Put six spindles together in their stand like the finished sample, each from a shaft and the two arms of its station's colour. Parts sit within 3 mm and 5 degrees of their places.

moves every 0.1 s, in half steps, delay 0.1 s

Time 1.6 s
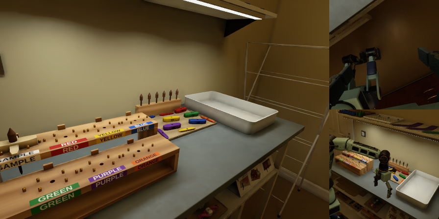C521 R661538399499600500592501538138e627455318

hold
B501499504
B505497513
B511495526
B517492539
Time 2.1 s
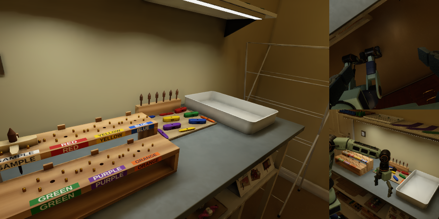C521 R658537401499600500591501541138e627455319

B521490550
B524488559
B528487566
B530486571
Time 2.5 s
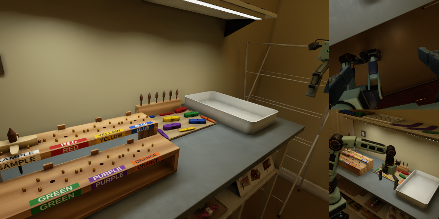C521 R640538417499600500584501555138e623455329

B531486574
B531486575
B530487572
B528487568
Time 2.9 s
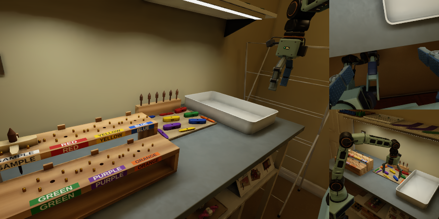C521 R611538433500600499569501572138e614455344

B525488561
B522490552
B518492542
B512494529
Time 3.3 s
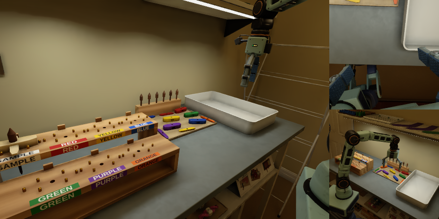C521 R585538441500600499555501583138e604455355

B506497517
hold
hold
hold
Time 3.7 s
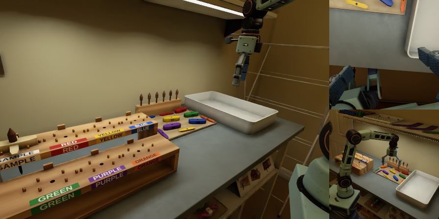C521 R579538442500600499551501586138e600455357

hold
hold
R500498500
R500486500e500486500
R500468500e500468500
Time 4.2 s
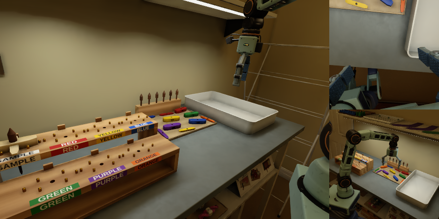C521 R579538442500600499552501586138e601455357

R500456500e500458500
R500450500e500458500
R500450500e500458500
R500456500e500460500
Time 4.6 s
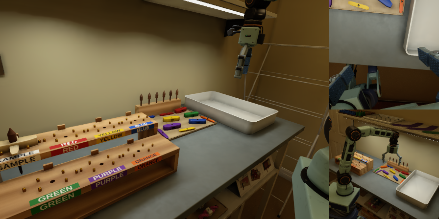C521 R579528442500600499552501586138e601447357

R500462500e500460500
R500474500e500460503
hold
hold
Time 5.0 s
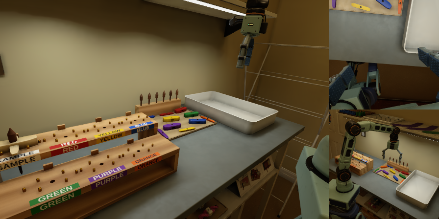C521 R579520442500600499552501586138e601438357

hold
hold
hold
R494524512500492500500
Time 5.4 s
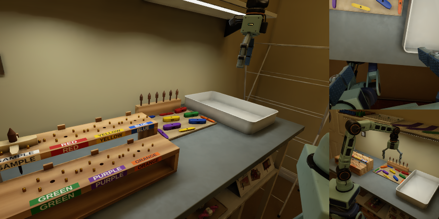C521 R579520442500600499552501586138e601438357

R486552525500482500460
R475580540500470500460
R467594553500464500460
R458598565502462499460
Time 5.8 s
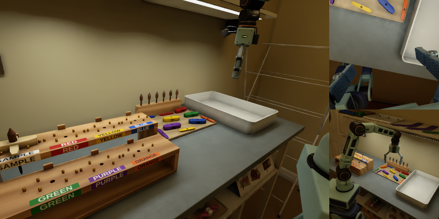C521 R575533448500600499536501593124e599440364

R453594571502460499460
R450590574503460500460
R447584578503460500460
R444580580503460500463
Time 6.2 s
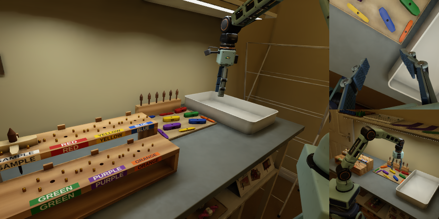C521 R565554464501600499507501600067e594451384

R441580582501460502500
R442576584501460502500
R441574585503460500500
R445570577504464502500
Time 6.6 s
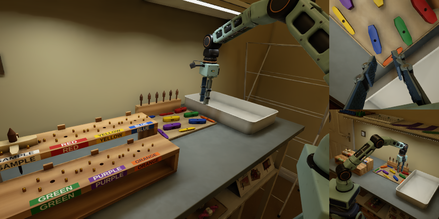C521 R554569479500600498481502598037e587470404

R452562567504468502500
R466548549503476500500
R478536531503484500500
R489518515503492500500
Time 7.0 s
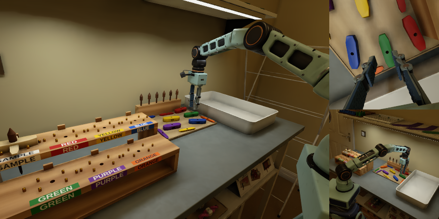C521 R544584493500600499457501590037e580494415

R499504506
hold
hold
hold
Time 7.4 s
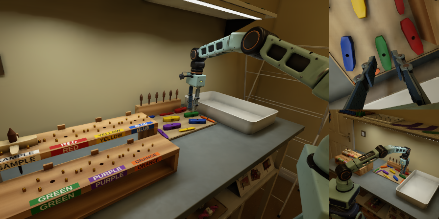C521 R543586494500600500454500589037e578497416

hold
R500518500
R500538500
R500544500498500501500
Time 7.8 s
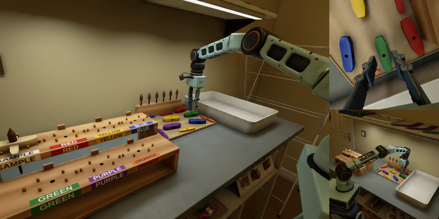C521 R543587494500600500455500589037e578498416

R500538500
R501522502
hold
hold
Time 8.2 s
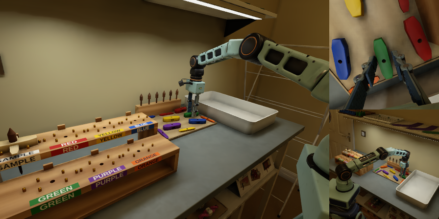C521 R543595495500600499455501589037e578502417

R500500500501500502462
hold
hold
R499500498
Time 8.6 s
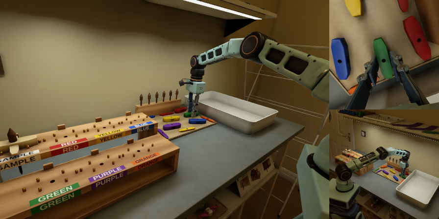C521 R543595495499600500455500589026e579501417

hold
hold
hold
hold
R499472498
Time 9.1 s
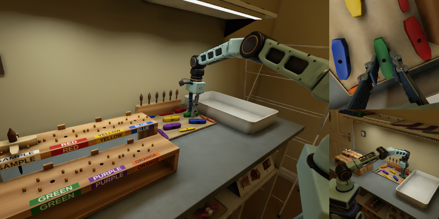C521 R543595494499600500455500589025e579501417

R496440495
R486408478500498500500
R473396456
R458402432499496498500
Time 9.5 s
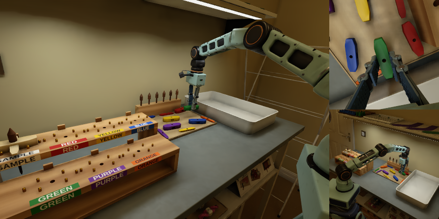C521 R541581491499600500454499589025e579493415

R449422416499496498500
R440444407
R435456399497496500500
R431466394
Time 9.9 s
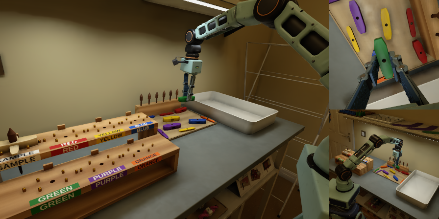C521 R529565473499600500452500588025e577473403

R431474394500496500500
R432482396
R430484393498496501500
R431486394
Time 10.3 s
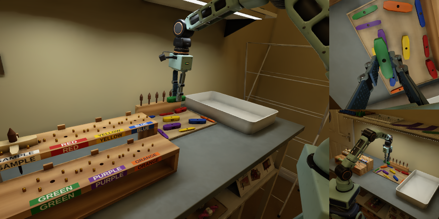C521 R514559449500600501450499586025e573461390

R429486391498496501500
R430486393
R432488396500496500500
R431488394
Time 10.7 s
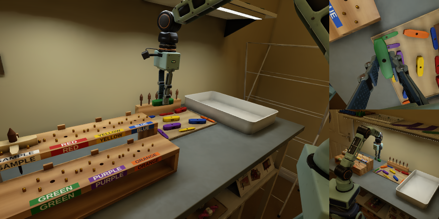C521 R499556426499600500447499585025e568456380

R430486393498496501500e476494470
R431486392498496501500
R433486393498496501500
R431486394
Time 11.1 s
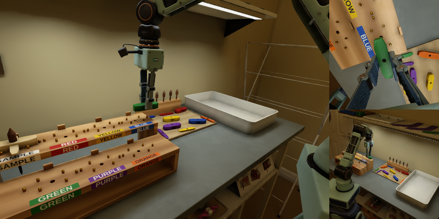C521 R484553402499600500445499583025e563454372

R431488394500496500500
R430486393
R430486393498496501500
R429490391
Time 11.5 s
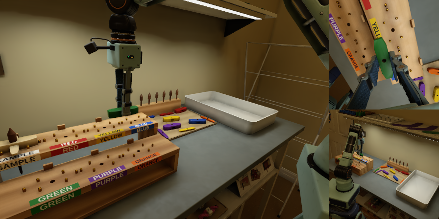C521 R468550378500600500443500582025e554456364

R431494394498496501500
R431500394
R430508393500496503500
R431524394
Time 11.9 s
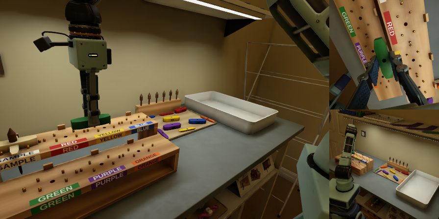C521 R455549358500600500441500581025e542463356

R437538403501496502500
R449556423
R464568447498498501500
R481558474
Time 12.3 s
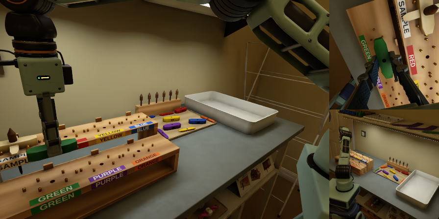C521 R441559335500600501439499579025e529476345

R493542493498498501500
R500522500
hold
hold
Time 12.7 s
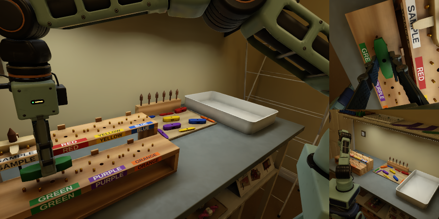C521 R440567333499600500438500578025e526481344

hold
hold
R502504499
R503508498
R506510498
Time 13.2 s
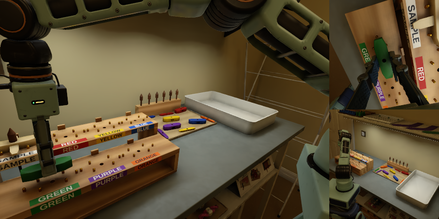C521 R440568333499600500438500578025e526481344

R506510498
R504510499499500498500
R504514499
R502518499
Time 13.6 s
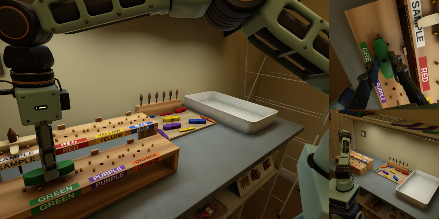C521 R441570333500600499438501578025e527480344

R500520500
R500514500
hold
hold
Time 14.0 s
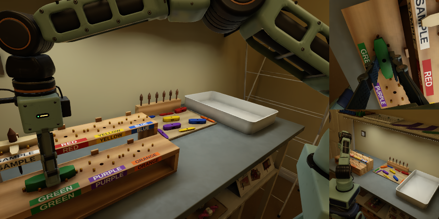C521 R441574333500600499438501578025e526481344

R500498500500500500511
hold
hold
hold
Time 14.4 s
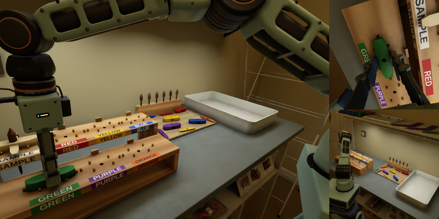C521 R441573333500600499438501578036e526481344

R500496500
R502474503
R508448514
R525434541500502500500
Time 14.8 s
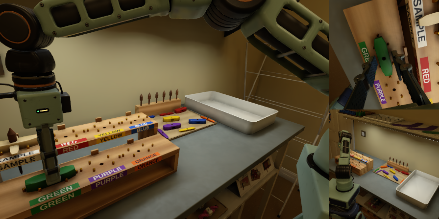C521 R441569334500600499438501578036e527480344

R544438567
R556454591500504500500
R562470603500504500500
R567484610499504498500
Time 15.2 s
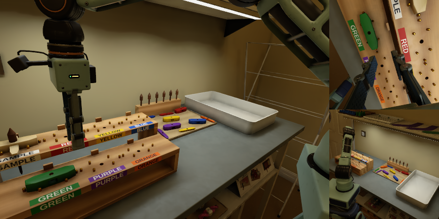C521 R451558350499600499440500580036e536468351

R570492610499504498500
R568498611500504497500
R569502613502504499500
R567506610502504499500e546484543
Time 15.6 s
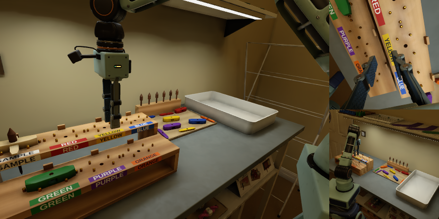C521 R466556374499600499442501581036e548459361

R568506611500506497500
R566506608
R567506610500504500500
R569506613500504500500
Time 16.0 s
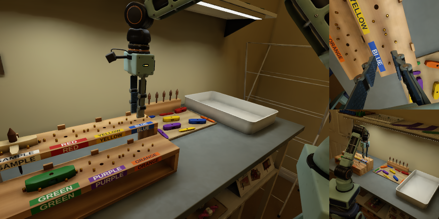C521 R481557398500600499445501583036e558456370

R569508613502506499500
R566514608
R567518610502504499500
R567528610500504500500
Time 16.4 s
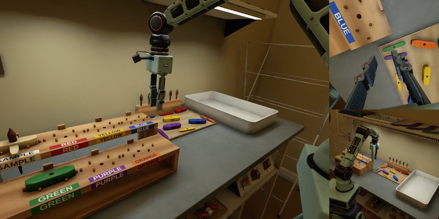C521 R496560422500600499447501585036e565457379

R565542606500504500500
R558560594502504499500
R550574582502504499500
R536584560502504499500
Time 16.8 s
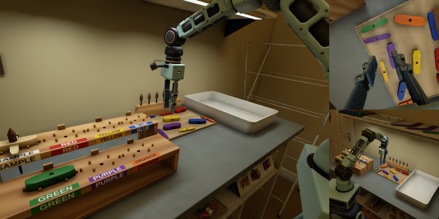C521 R509570444500600498450501587036e569463390

R521580536500504500500
R508560514
R504542505503502500500
R500520500
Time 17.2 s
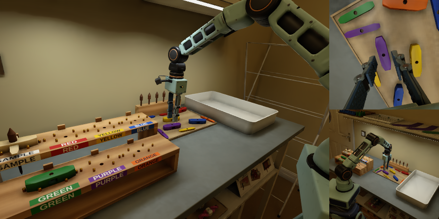C521 R514586452500600498452502588036e569472398

hold
hold
hold
R500516497
R502530496
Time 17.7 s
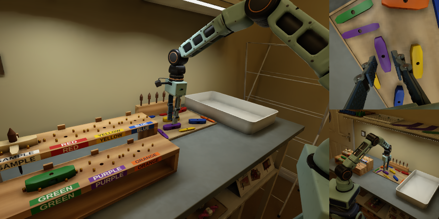C521 R513587452500600499452501588036e568473398

R502536496
R502530499
R500518500
hold
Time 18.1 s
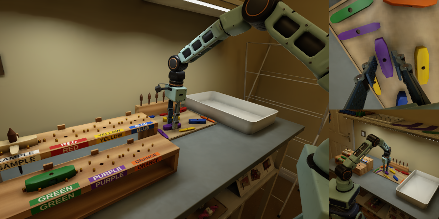C521 R514594451500600499452501588036e567476400

hold
R500500500500500500464
R500500500
hold
hold
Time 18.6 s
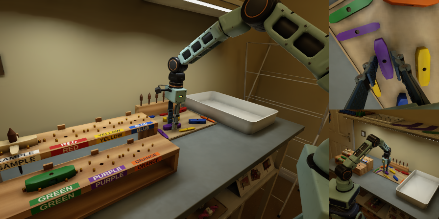C521 R514595451500600499452501588029e567476400

hold
hold
hold
hold
R500474500
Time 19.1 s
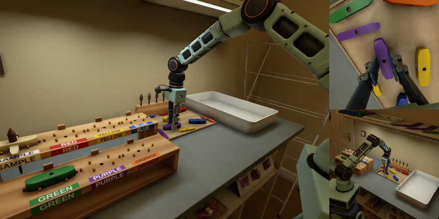C521 R514595451500600499452501588025e567476400

R499444498
R496414488
R489396478500498500500
R481392460500496500500
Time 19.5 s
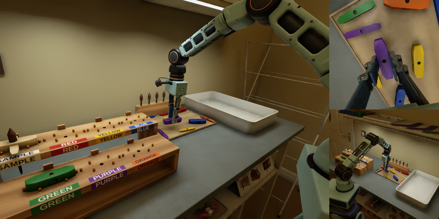C521 R513584450500600499452500588025e569470396

R472404441499496498500
R462422424499496498500
R454438412499494498500
R448456402499494498500
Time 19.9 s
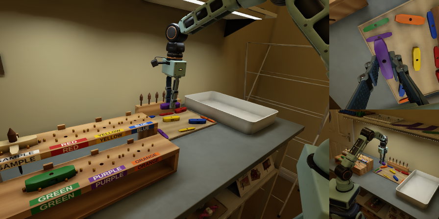C521 R507563438500600500450500586025e570459386

R448474397
R447488395498496501500
R447496395498494501500
R447504395500494500500
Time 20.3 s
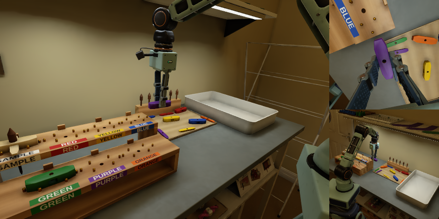C521 R496556415500600499447500585025e568453375

R444508392500494500500
R444508395498496501500
R445510394498496501500
R444512392498494501500
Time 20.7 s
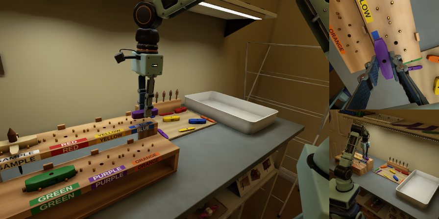C521 R484557392500600500443500582025e562453367

R445512394
R445516397498496501500
R448522397500494500500
R451526405500494500500
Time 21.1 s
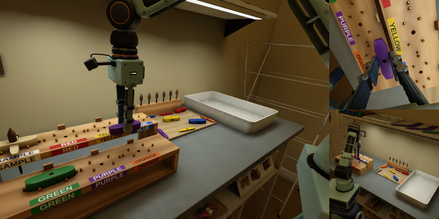C521 R474559372500600499441501581025e553456361

R460530425
R474532450498498501500e473522493
R484530472
R493520487498498501500
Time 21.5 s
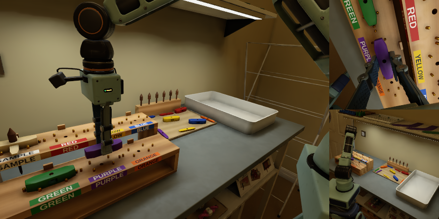C521 R464566352501600500438501579025e544461355

hold
hold
hold
R500508500
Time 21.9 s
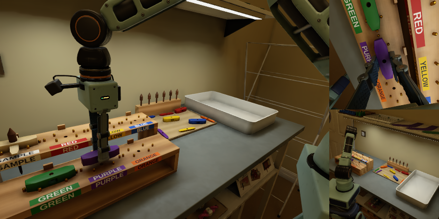C521 R463569350501600499437501578025e543462356

R500516500501500502500
R500520500
R500518500
R500512500
